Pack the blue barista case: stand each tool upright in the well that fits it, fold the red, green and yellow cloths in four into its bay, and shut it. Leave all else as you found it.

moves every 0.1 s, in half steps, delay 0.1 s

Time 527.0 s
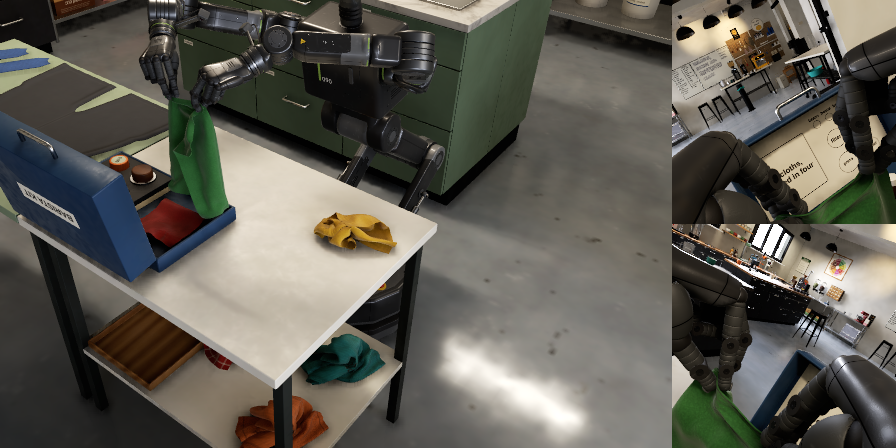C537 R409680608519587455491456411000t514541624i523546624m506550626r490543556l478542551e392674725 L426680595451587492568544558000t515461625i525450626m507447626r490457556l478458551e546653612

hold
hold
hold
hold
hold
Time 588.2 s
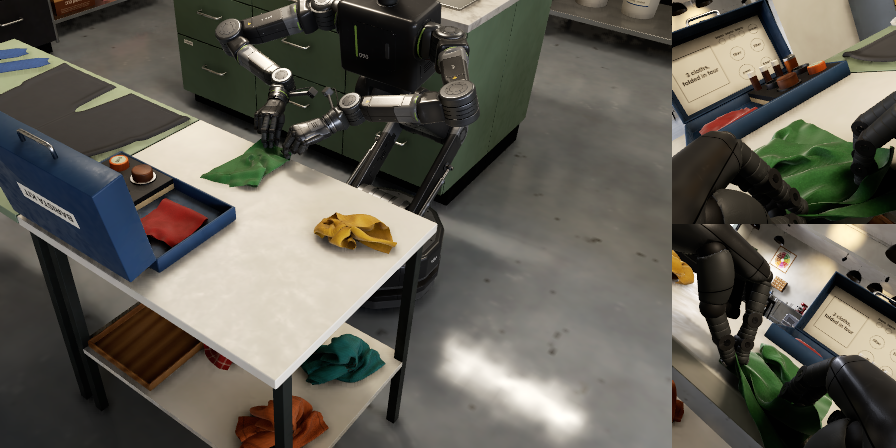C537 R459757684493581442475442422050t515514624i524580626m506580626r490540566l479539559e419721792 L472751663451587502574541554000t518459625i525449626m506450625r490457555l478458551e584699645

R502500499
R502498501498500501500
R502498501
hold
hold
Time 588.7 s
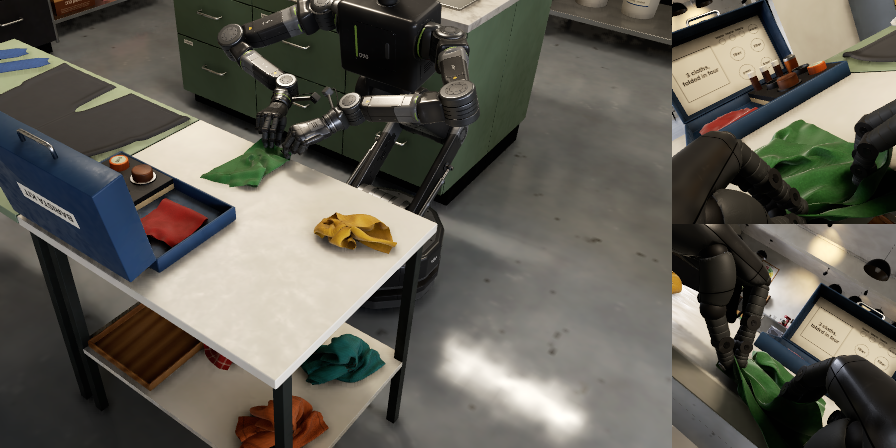C537 R459757683490577437475437427050t515514624i524580626m506580626r490540566l479539559e420725793 L472751663451587502574541554000t518459625i525449626m506450625r490457555l478458551e584699645

hold
R501496498t500501500i500499500m500498500
Rt500505500i500495500m500494500
R501494496i500495500
R501494496t500504500i500495500m500494500
R499492496t500504500i500495500m500494500
R499494498i500494500m500494500
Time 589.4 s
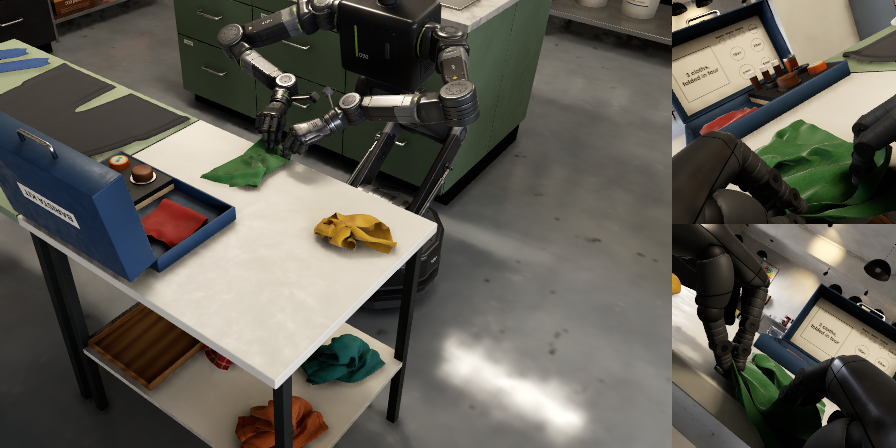C537 R459757682490577437475437427040t515519624i524574626m506574626r490540566l479539559e420725792 L472751663451587502574541554000t518459625i525449626m506450625r490457555l478458551e584699645

R499494498t500504500i500494500m500494500
R501494498t500504500i500494500m500494500
R501494496t500504500i500494500m500494500
R501494496t500504500i500494500m500494500
R499494496t500504500i500494500m500494500
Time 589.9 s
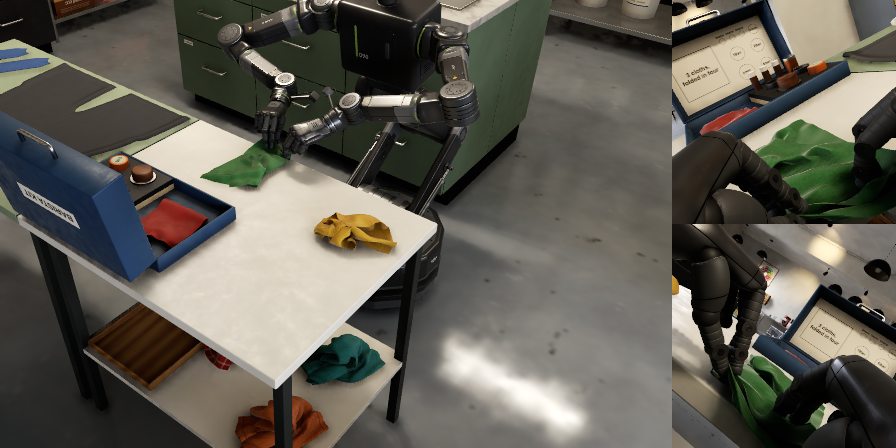C537 R458756681490577437475437427025t515524624i524565626m506564626r490540566l479539559e420724791 L472751663451587502574541554000t518459625i525449626m506450625r490457555l478458551e584699645

R499494498t500505500i500494500m500494500
R499494498t500505500i500494500m500494500
R501494498t500505500i500494500m500494500
R501494498t500505500i500494499m500494499
R501496498t500505500i500493499m500494499
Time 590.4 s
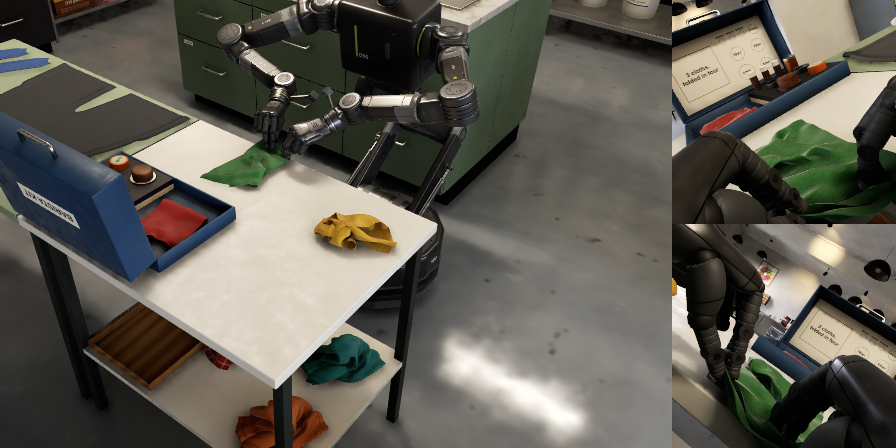C537 R458755680490577437475437427009t515531624i524556626m506554626r490540566l479539559e420724790 L472751663451587502574541554000t518459625i525449626m506450625r490457555l478458551e584699645

Rt499505500m500494500
Rt499505500i500495500m500496500
Rt499507499
Rt500509499
Rt500509498i498497499m500495498
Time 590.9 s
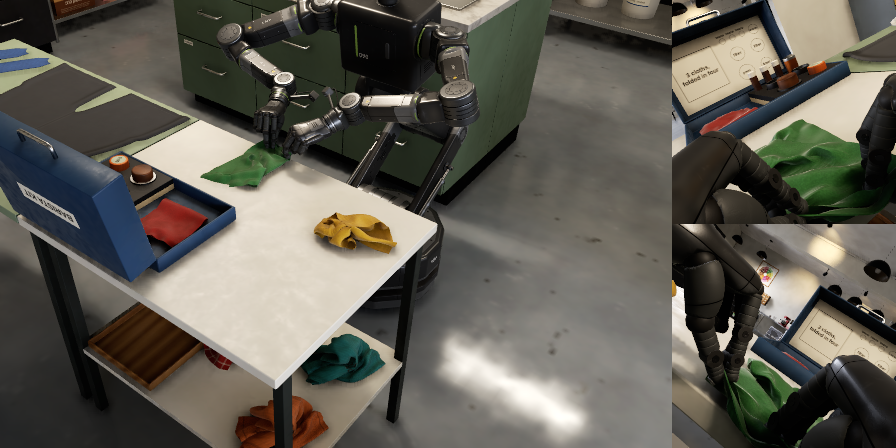C537 R458754680490577437475437427000t515534626i525549625m506549627r490540566l479539559e420724790 L472751663451587502574541554000t518459625i525449626m506450625r490457555l478458551e584699645

Rt501518494i497493497m499491495r500500498l500501498
Rt502526490i496489495m498488493r500500497l500500497
Rt502527489i496487494m498487492r500500497l501500497
Ri496487495r500500497l501500498
Rr500500497l501501498
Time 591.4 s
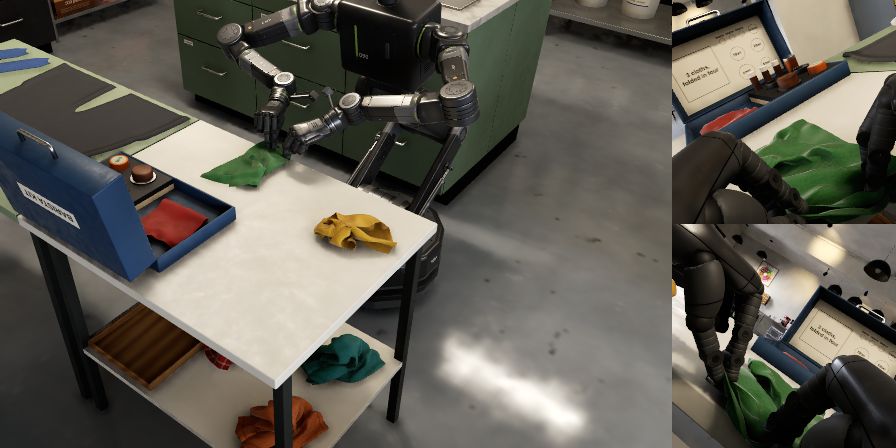C537 R458755680490577437475437427000t516536626i526548625m507549627r490540563l479539556e420724790 L472751663451587502574541554000t518459625i525449626m506450625r490457555l478458551e584699645

Ri494490496r500500497l500500498
Rr500500497l500500498
Rl500500498
Rr500501497l500501498
Rl500501498
R500494500502500499500 L500494500
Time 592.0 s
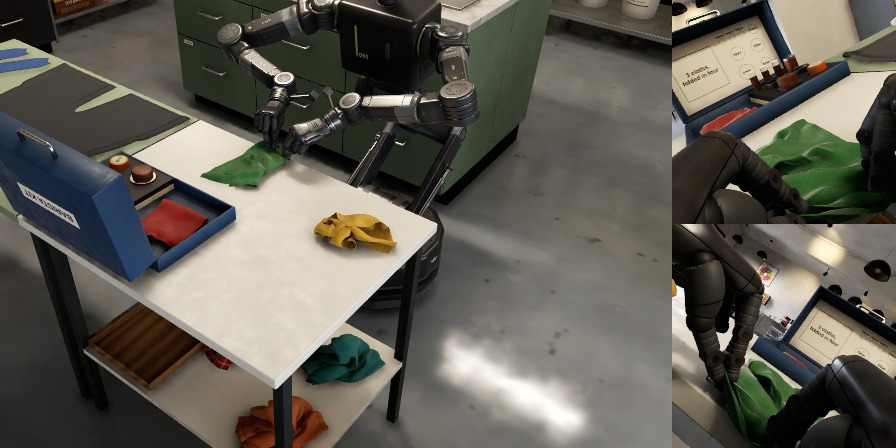C537 R458755680490577437475437427000t515536625i525547625m506549626r490541558l479540552e420724790 L472751663451587502574541554000t518459625i525449626m506450625r490457555l478458551e584699645

R497486497503498497500r499501499l500501499 L501488498
R494474492505498497500 L497482495500498500500
R491462487507496496500r499502499 L497476495501498498500
R492456485508496494500 L495470494e494468500
R489456486508496494500 L496470493501498498500
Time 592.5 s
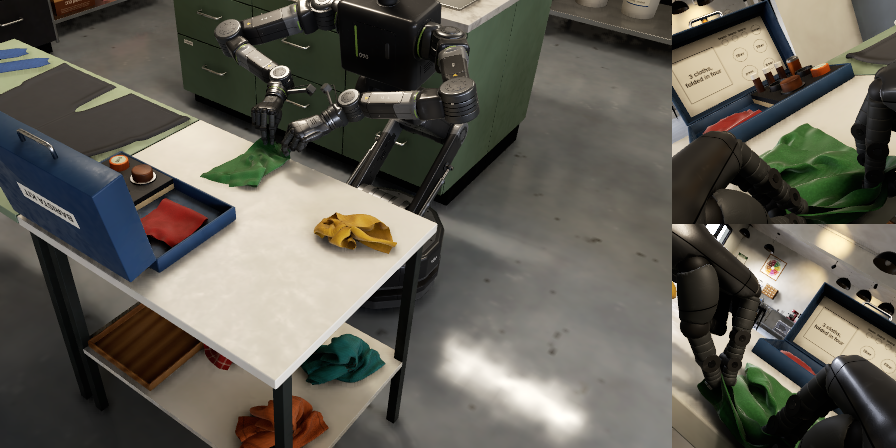C537 R456749678493580441475441423000t515536625i525547625m506549626r490542556l478541551e418720789 L471748662451587502574540555000t518459625i525449626m506450625r490457555l478458551e584697645

R490458485508496494500 L496470493501498498500
R490458485510496495500 L496472493501498496500
R490456483510496495500e492454483 L494468492
R487454482508496494500e494454486 L493466488
R483452479506496495500e495456488 L489460482
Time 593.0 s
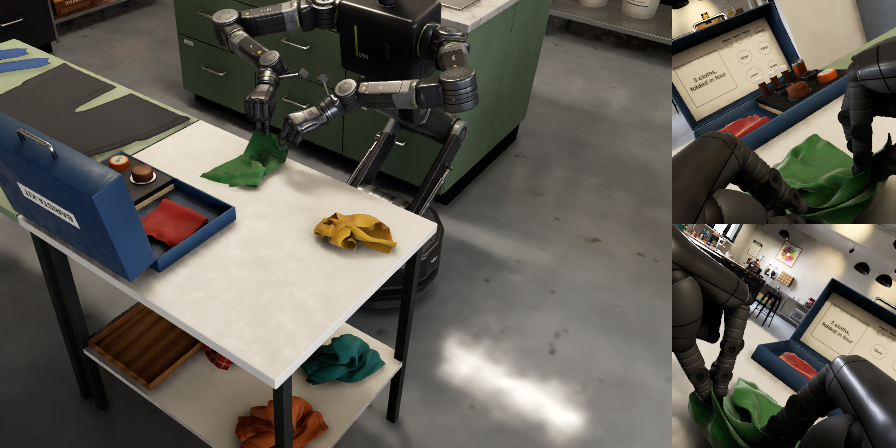C537 R454739674500585447475449418000t515536625i525547625m506549626r490543556l478542551e416709786 L469741660453588502574538556000t518459625i525449626m506450625r490457555l478458551e582689646

R481448474503496497500e496458484 L484452477498498499500
R478444469502496499500 L481446474
R477444466503496497500 L480446469
R477444466501496496500 L480444469498498501500e489458509
R478444469501496496500 L480444469e491458510
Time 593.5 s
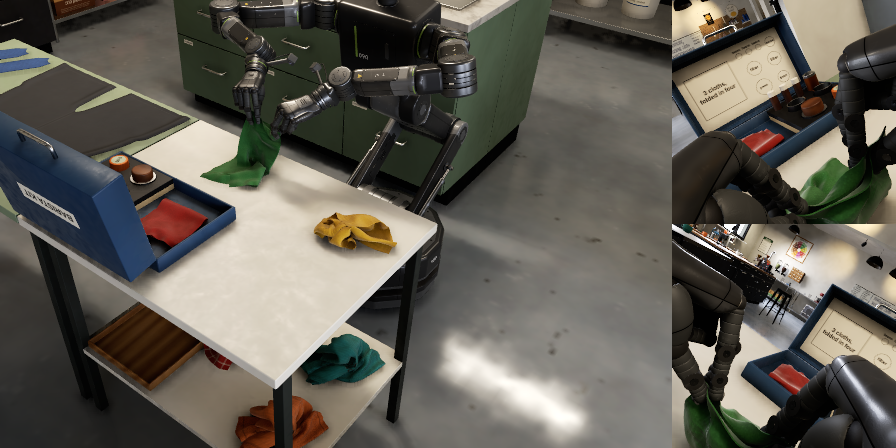C537 R448726666504587450476453415000t515536625i525547625m506549626r490543556l478542551e415699782 L464729653453588501573538556000t518459625i525449626m506450625r490457555l478458551e581681647

R477444471 L479444471e491462510
R478446469502496499500 L481446472498498501500e489468509
R477446466502496499500 L479446471e485466510
R477444466503496497500e504476485 L480446469e486466513
R476442468e510466474 L480442469498500501500e483466514
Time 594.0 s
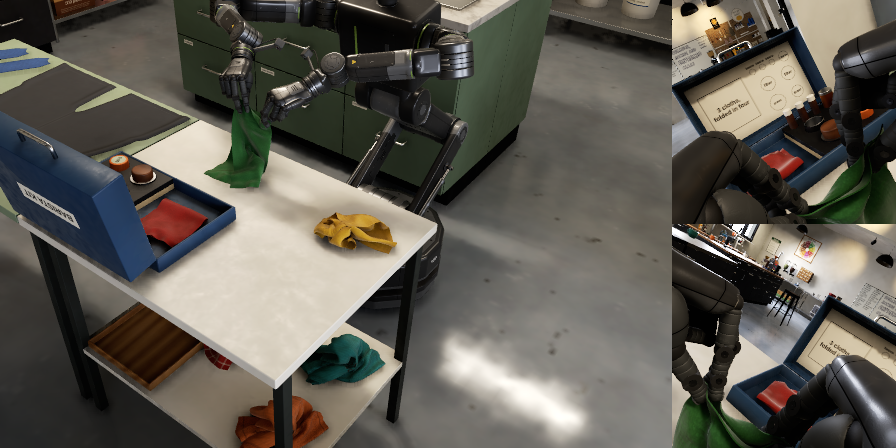C537 R442713657508587452478455414000t515536625i525547625m506549626r490543556l478542551e416689777 L459715645453588498572540557000t518460625i525449626m506450625r490457555l478458551e578671649

R478446469501498498500e510466472 L481446472497498503500e484470512
R478444469501498498500e512466472 L480446469497498503500
R478446469499496498500 L478444469497498503500
R478444469 L478444469497498503500
R477446471496498499500 L479446471497498503500
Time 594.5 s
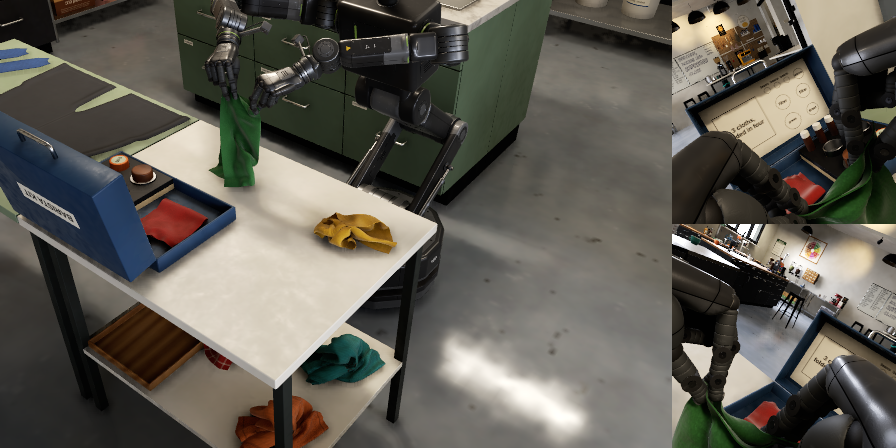C537 R436699649512588453479456413000t515536625i525547625m506549626r490543556l478542551e419681770 L453701636451587496571542556000t518460625i525449626m506450625r490457555l478458551e573663653

R478444469496498499500 L480444469495498503500
R477446471496496499500 L480444469495498503500
R480446469 L480446469497498503500
R478446469498498499500 L480444469497498503500
R481450474498498499500 L481452474e469496512
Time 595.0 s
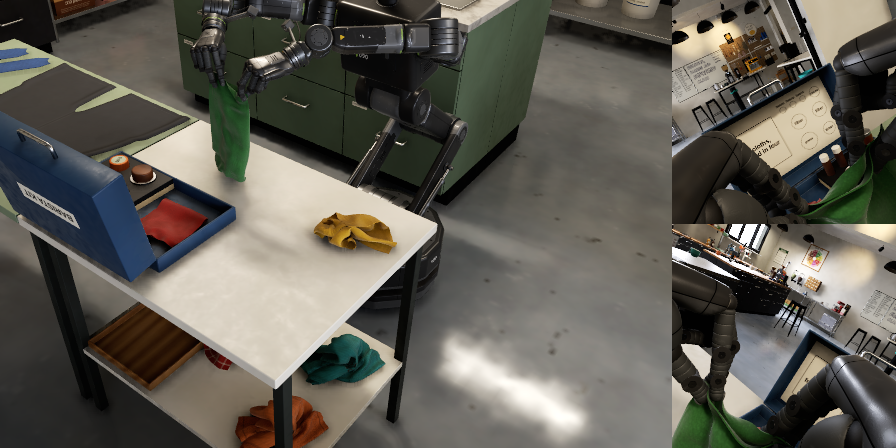C537 R429686640514586452481454413000t515536625i525547625m506549626r490543556l478542551e423678761 L447688628449586493569545556000t518460625i525449626m506450625r490457555l478458551e568660656

R485462481 L485462479497500503500
R493476490498498501500 L493474490
L499488496
R502496501498500499500
hold
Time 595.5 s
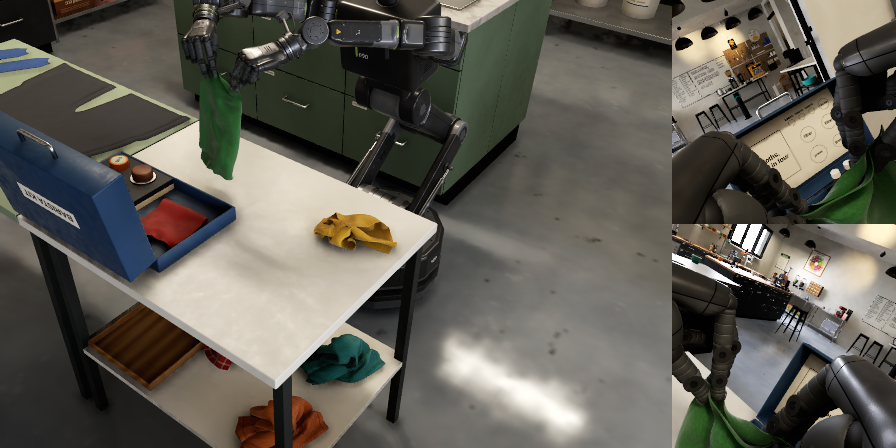C537 R427679636515586451483453413000t515536625i525547625m506549626r490543556l478542551e426676755 L444681624448585492568547555000t518460625i525449626m506450625r490457555l478458551e563659658

hold
hold
hold
hold
hold
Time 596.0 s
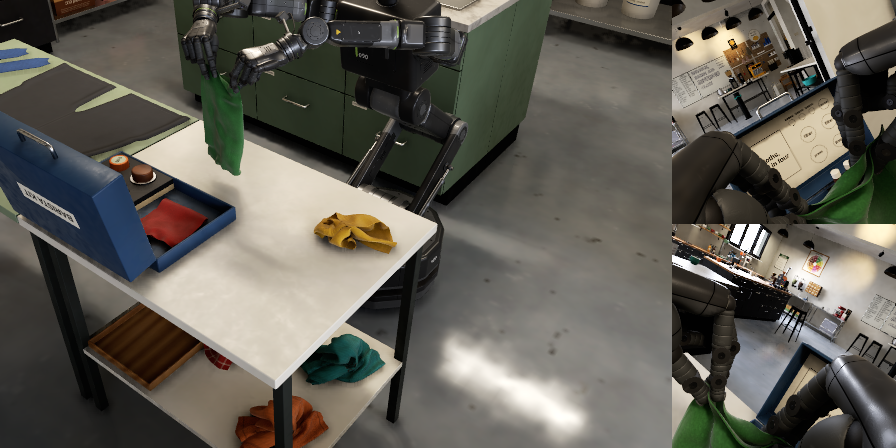C537 R426679636515586450482453414000t515536625i525547625m506549626r490543556l478542551e426676755 L444681624448585492568547556000t518460625i525449626m506450625r490457555l478458551e563659658

hold
hold
hold
hold
hold
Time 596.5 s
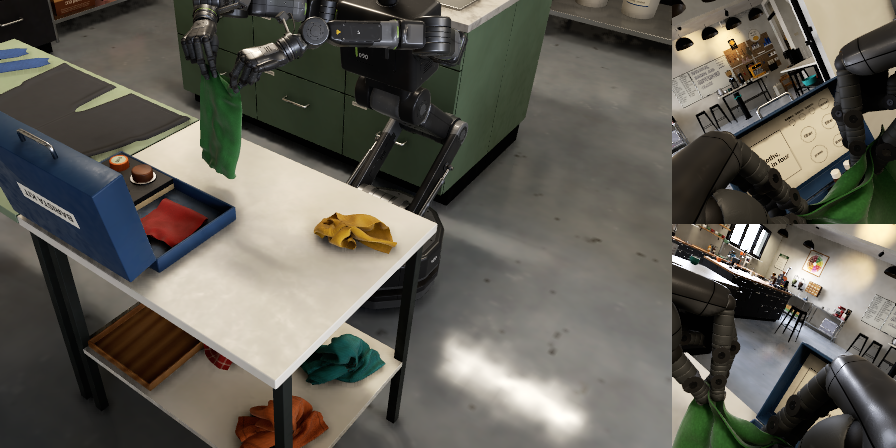C537 R426680636515586450482453414000t515536625i525547625m506549626r490543556l478542551e426676755 L444681624448585492568547556000t518460625i525449626m506450625r490457555l478458551e563659658

hold
hold
hold
hold
B504500500
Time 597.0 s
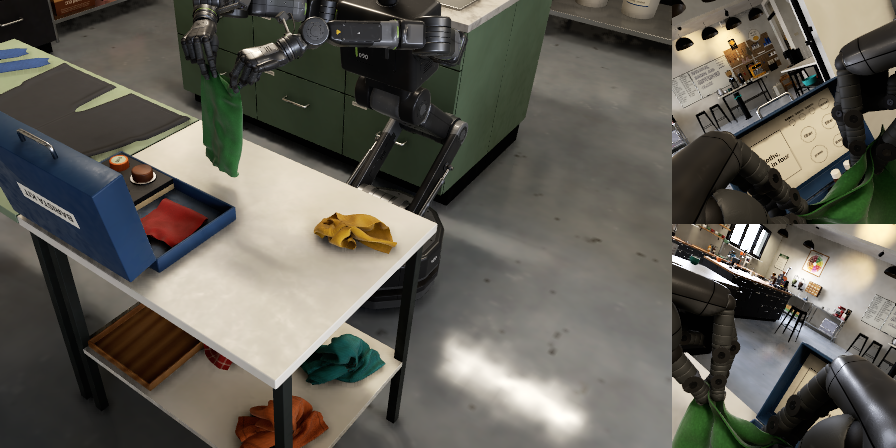C537 R426680636515586450482453414000t515536625i525547625m506549626r490543556l478542551e426676755 L444681624448585492568547556000t518460625i525449626m506450625r490457555l478458551e563659658

B513501500
B524502500
B535502500
B543502500
B549503500
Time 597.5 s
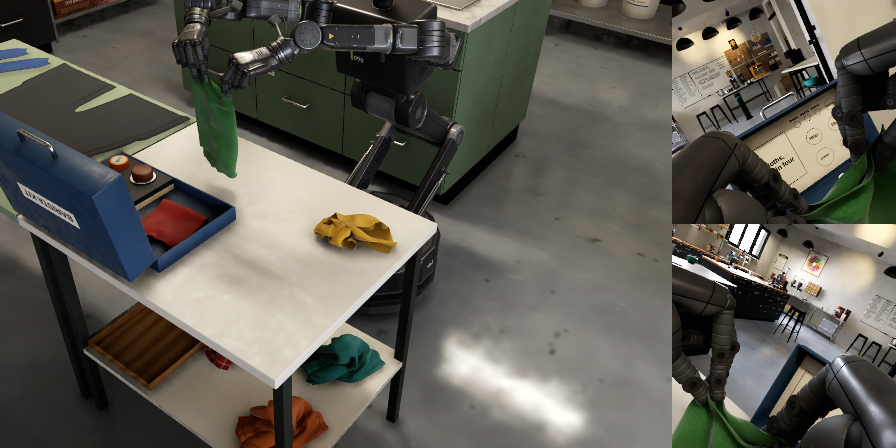C537 R421679627515586450482453414000t515536625i525547625m506549626r490543556l478542551e422677747 L438681615448585491568548556000t518460625i525449626m506450625r490457555l478458551e558660650

B553504500
L507492506500500500500 B555504500
B554503500
B550503500
B545503500
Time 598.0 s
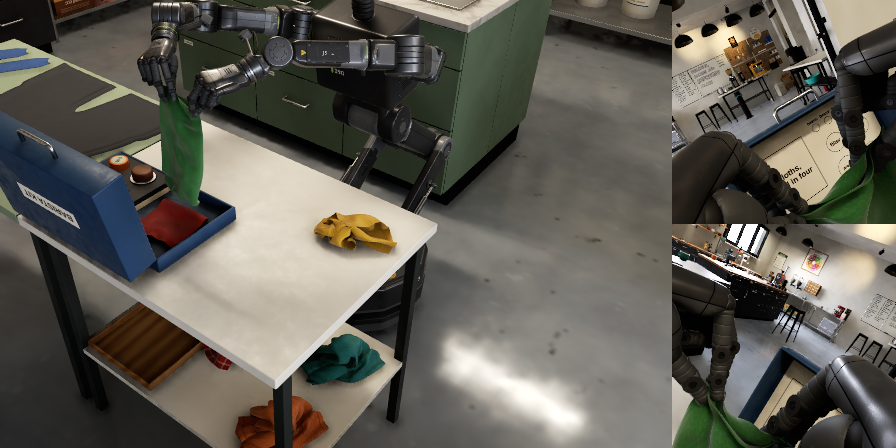C537 R406680603515586451482453413000t515536625i525547625m506549626r490543556l478542551e407676725 L423682591448585492568547556000t518460625i525449626m506450625r490457555l478458551e544659627

B538502500
B528502500
B517501500
B507501500
hold
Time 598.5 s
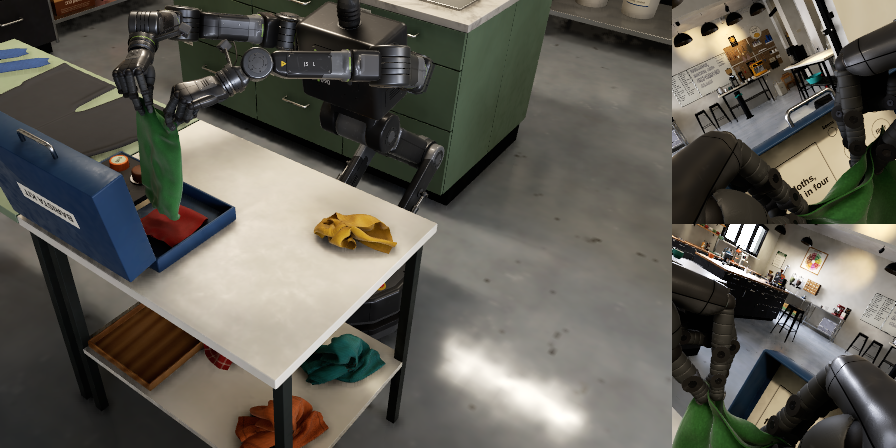C537 R397680590515586451482453413000t515536625i525547625m506549626r490543556l478542551e397676710 L415681578448585492569547556000t518460625i525449626m506450625r490457555l478458551e535659612

hold
hold
hold
hold
hold
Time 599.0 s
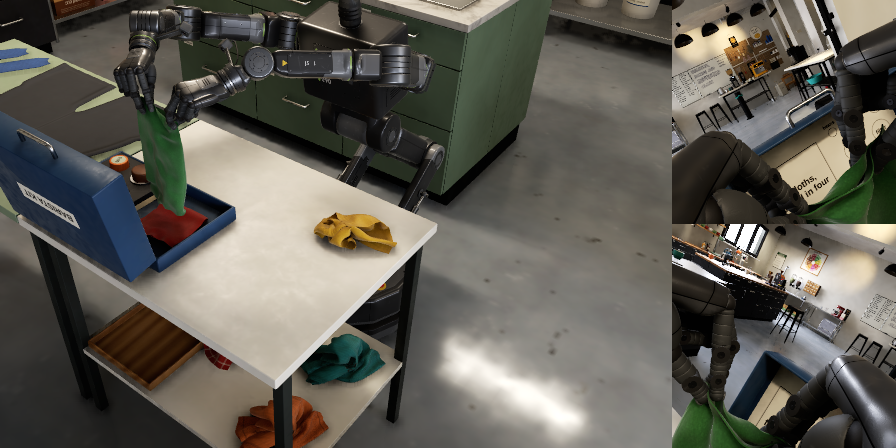C537 R397680591515586450482453414000t515536625i525547625m506549626r490543556l478542551e397676709 L415681578448585492568547556000t518460625i525449626m506450625r490457555l478458551e534659612

hold
hold
hold
hold
hold
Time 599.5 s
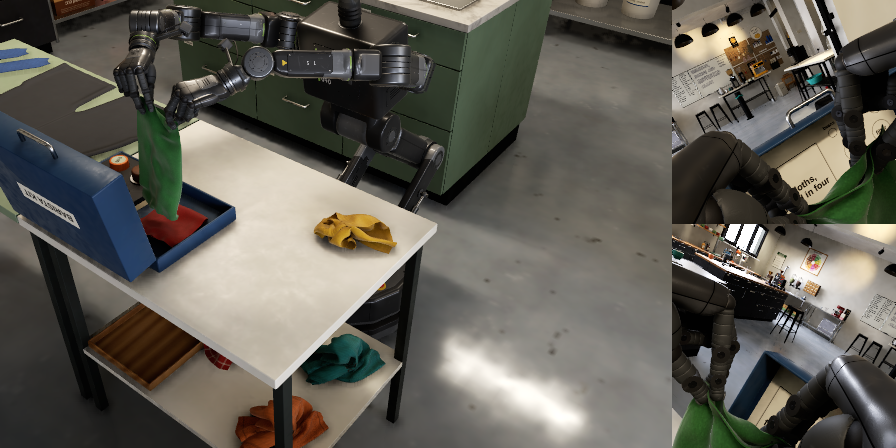C537 R397679591515586450482453414000t515536625i525547625m506549626r490543556l478542551e397676709 L415681578448585492568547556000t518460625i525449626m506450625r490457555l478458551e534659612

hold
R503494503 L503494503
Re502504494 Le496508499
R503494503e500510494 L503494503e497512497
Re498516491 Le497518497
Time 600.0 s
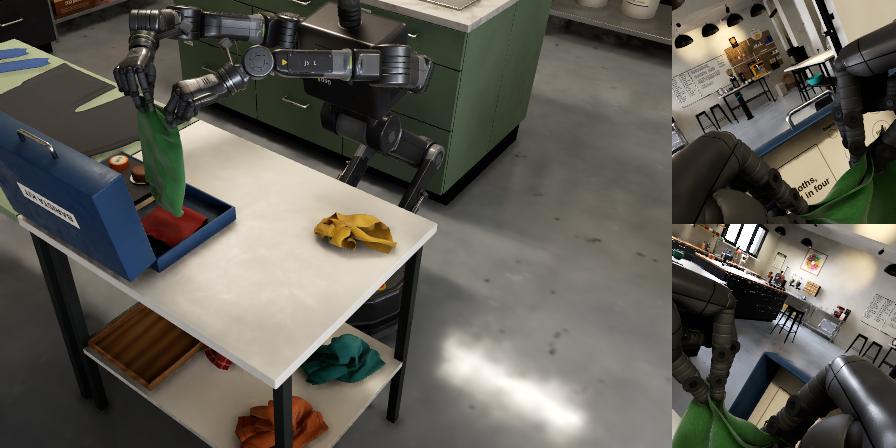C537 R398679591515586450482453414000t515536625i525547625m506549626r490543556l478542551e397676709 L415681578448585492568547556000t518460625i525449626m506450625r490457555l478458551e534659612

Re496516491 Le495520494
R503496503e495520488 L503496503e495526494
Re495522488 L503490503e495528494
R503494503e496526486 Le494532492
Re496526484 Le492532491
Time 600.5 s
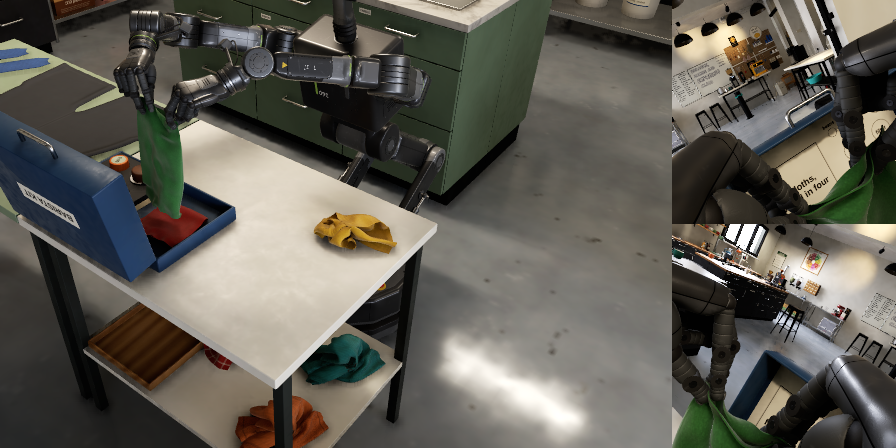C537 R398680591515586451482453414000t515536625i525547625m506549626r490543556l478542551e396681708 L415681578448585492569547556000t518460625i525449626m506450625r490457555l478458551e534665610

Re496526484 Le492532491
Re497528482 Le490534491
Re498524485 Le490532493
R503496503e499526483 Le489532495
R503498503e497528480 L501498502e487536494
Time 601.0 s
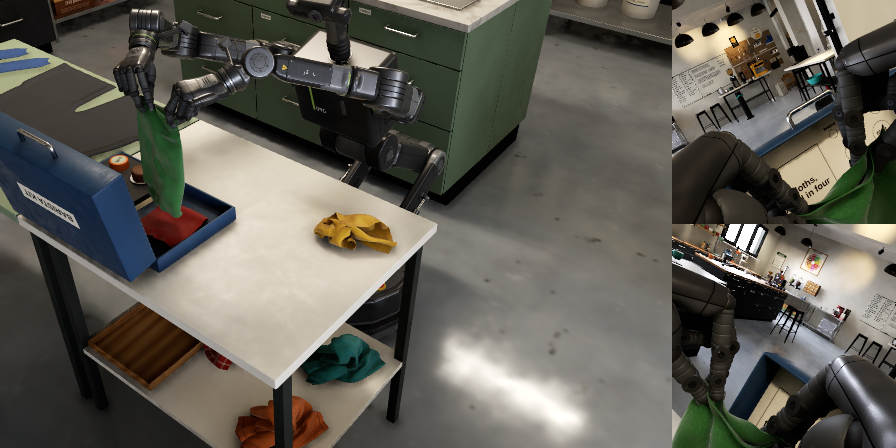C537 R398679591515586450482453414000t515536625i525547625m506549626r490543556l478542551e395687704 L415680578448585492568547556000t518460625i525449626m506450625r490457555l478458551e532672608

R502498501e500528479 L501498502e485538494
Re500528479 L501498502e485538494
R504498501e502526480 Le485534496
R503498503e501520484 L503498503e487526496
Re501514488 Le490518497
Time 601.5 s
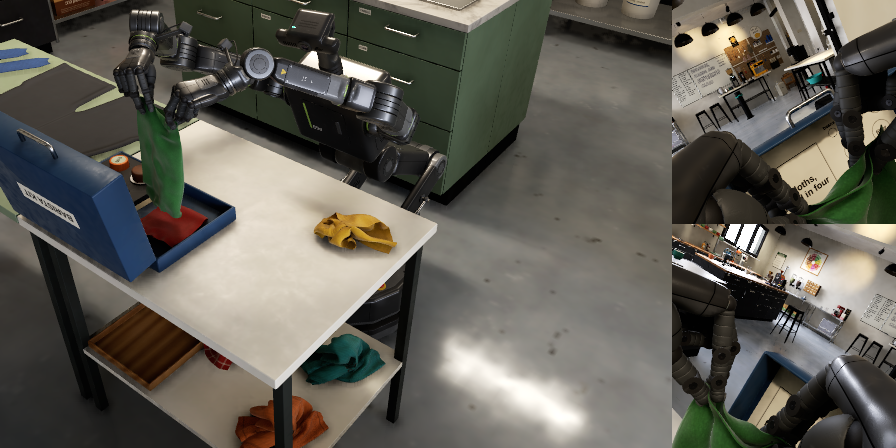C537 R398679590515586450482453414000t515536625i525547625m506549626r490543556l478542551e394694700 L415681578448585492568547556000t518460625i525449626m506450625r490457555l478458551e530681607

L501498502
L501500502
hold
hold
hold
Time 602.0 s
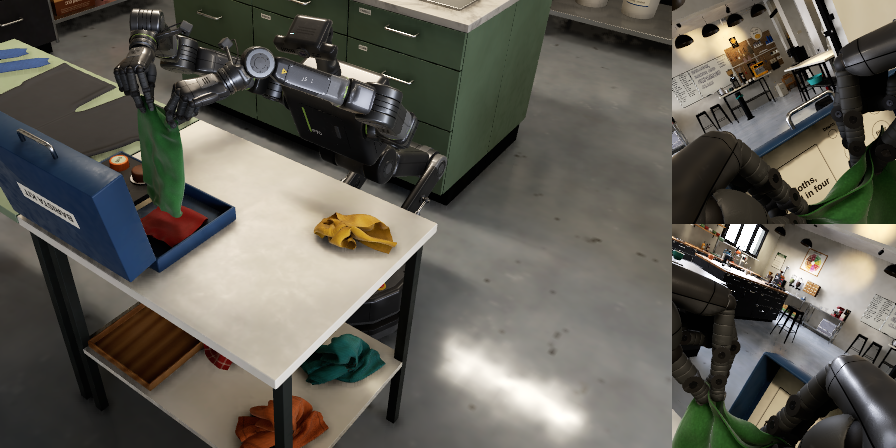C537 R398679591515585450482453414000t515536625i525547625m506549626r490543556l478542551e394695700 L415681579448585492568547556000t518460625i525449626m506450625r490457555l478458551e529682607

hold
hold
hold
hold
hold
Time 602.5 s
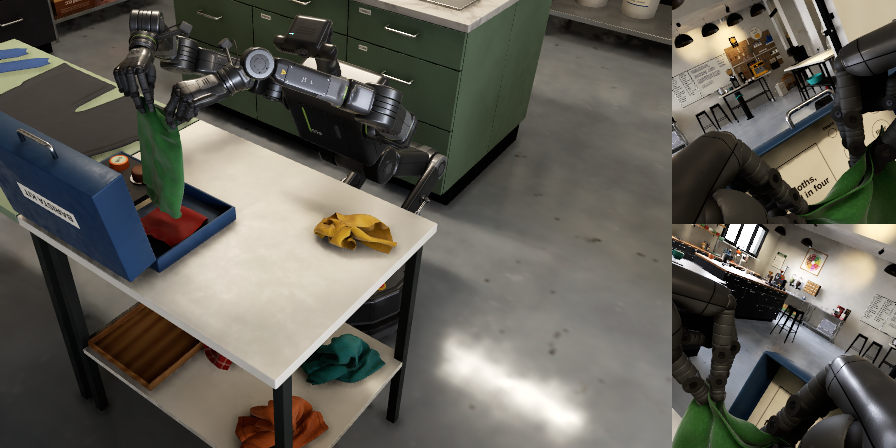C537 R398679591515586450482453414000t515536625i525547625m506549626r490543556l478542551e394695699 L415681578448585492568547556000t518460625i525449626m506450625r490457555l478458551e529682607

R495502494 L498502493499500502500
R489506486498500501500 L490506483
R480510475496500501500 L483510472497500503500
R473512469493500502500 L478512467494500505500
R470512466491500502500 L477512464494500507500
R470512466491500502500 L475512464494498507500
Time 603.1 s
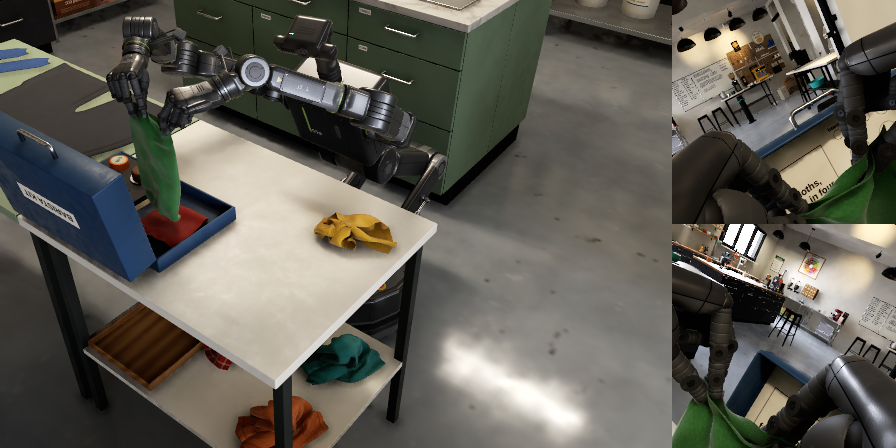C537 R393681586514584448482451415000t515536625i525547625m506549626r490543556l478542551e395697696 L411683573446584490567550555000t518460625i525449626m506450625r490457555l478458551e526685606

R472510469493500502500 L476512462494498507500
R472512469493502502500 L478512462496500505500
R476508474493502502500 L482510468496500505500t498486495m500506497
R482506482495500503500 L488506478t498483494i496510496
R492500493 L497502489t499481493i496511496m500508496
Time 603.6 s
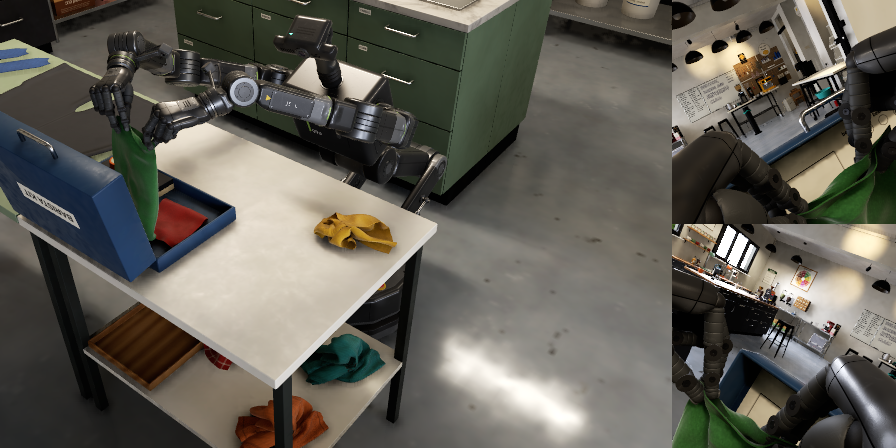C537 R386685577513581443483445418000t515536625i525547625m506549626r490543556l478542551e399701689 L405686563443581487565555553000t518460625i525449626m506450625r490457555l478458551e518691605

R499498502 L503500497t499479492i495512495m499509495
Lt499477491i494513495
Lt499475489i494514494m498511494
hold
hold
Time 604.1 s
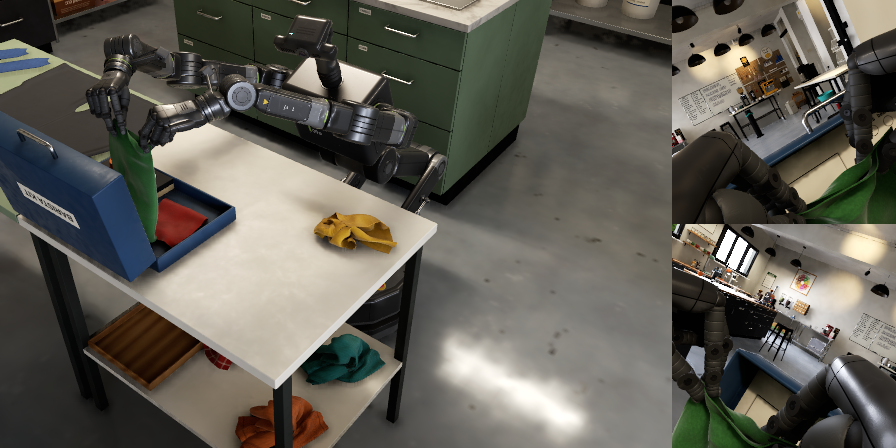C537 R385685575513581442483444419000t515536625i525547625m506548626r490543556l478542551e400701687 L404687562442580486564556552000t518459625i524449626m505450625r490457555l478458551e516692605

hold
hold
hold
hold
hold
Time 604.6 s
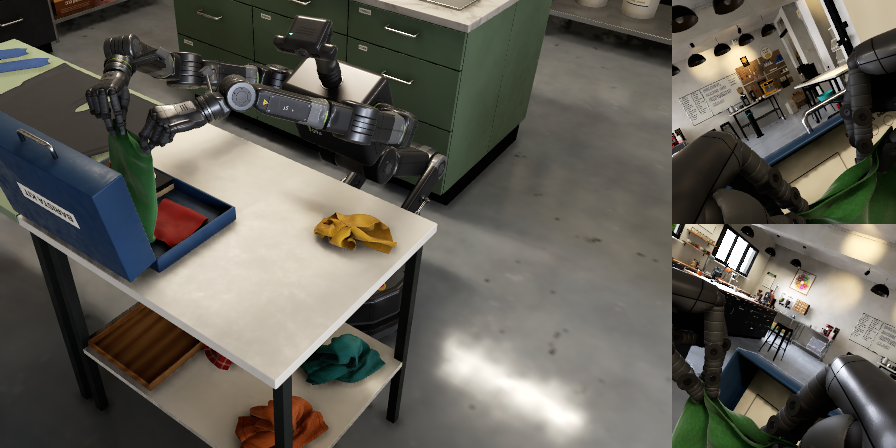C537 R385685575513581442483444419000t515536625i525547625m506548626r490543556l478542551e400701687 L404687562442580486564556552000t518459625i526450626m504451625r490457555l478458551e516692605

hold
hold
hold
hold
hold
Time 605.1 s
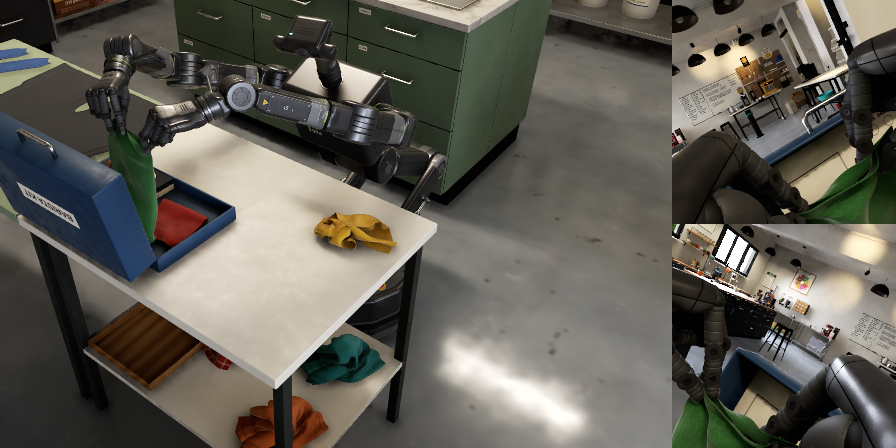C537 R385685575513581442483444419000t515536625i525547625m506548626r490543556l478542551e399701687 L404687562442580486564556552000t518459625i526450626m504451625r490457555l478458551e516692605

R501498504
R503500505 L506498500
R505504504
R505506504 L508500500
R505508504 L510500501
R505508504 L511500499
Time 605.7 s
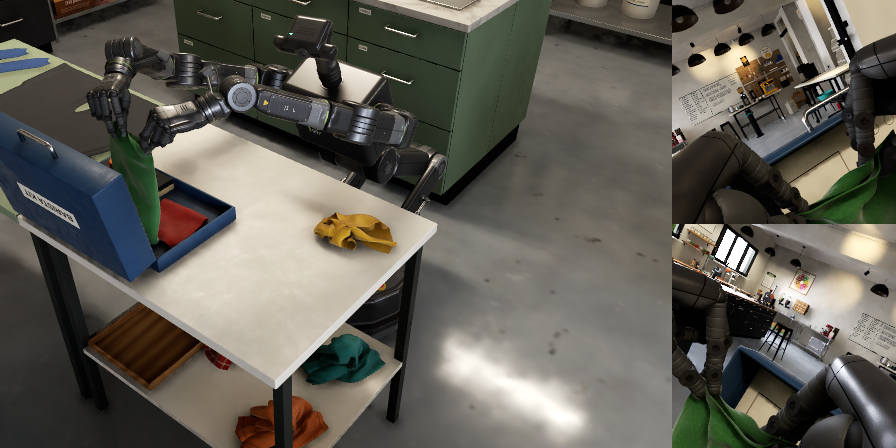C537 R385687575512581442483444419000t515536625i525547625m506548626r490543556l478542551e399702688 L404687562442580486564556552000t518459625i526449626m504451625r490457555l478458551e517692605

R505510504 L510502501
R507512506 L508508502e507502498
R504514507e488508511 L507512504e509500496
R505516510 L508514507
R510512517502500501500 L515512513
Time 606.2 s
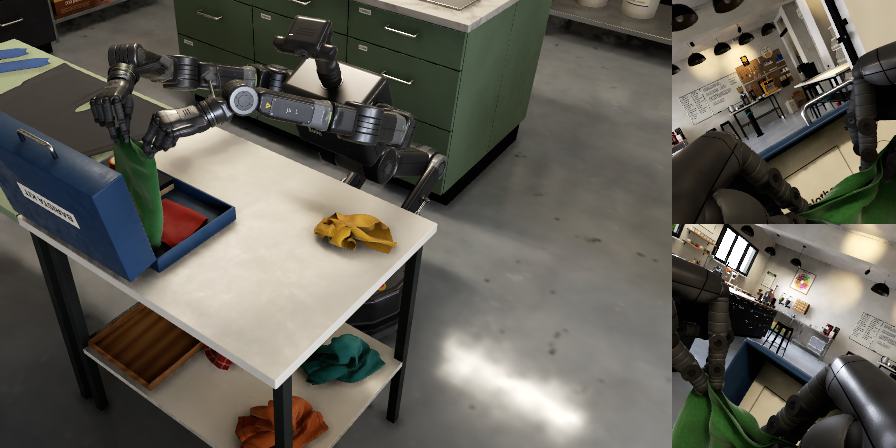C537 R386691575512581442483444419000t515536625i525547625m506548626r490543556l478542551e396704689 L405690562442580486564556553000t518459625i526449626m504451625r490457555l478458551e519692604

R514516523504500499500 L520514518502500499500
R517514526505500497500 L521512523503500497500
R517514526505500497500 L520512525504500495500
R517514526506500500500 L520514525504498495500
R517516526506500500500 L521514523504498495500
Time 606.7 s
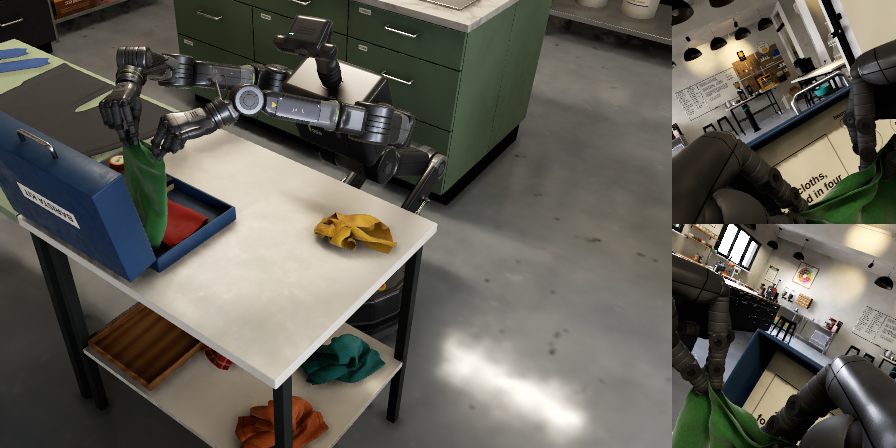C537 R390695580514582445482447417000t515536625i525547625m506549626r490543556l478542551e392706695 L408694567444582488566553553000t518459625i526449626m504451625r490457555l478458551e525691602

R517516526506500500500 L522516523504500495500
R519518526507500498500 L522516523504500495500
R519520526509500498500 L522520525506500493500
R517524528509500498500 L520524525506500493500e513494500
R517528528511500499500 L520526525507500492500
